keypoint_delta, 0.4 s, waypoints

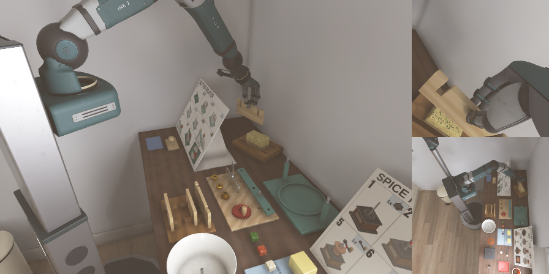R 182 444 1051, 3 100 -4, 80 0 60, 5, tips 15 36 125, 23 57 125, 6 56 125. Base. Camera 1456, -1 50 87, 100 2 0

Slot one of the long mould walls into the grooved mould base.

R500499499505500502497500496t500514495i499494498m499492496 B539501540
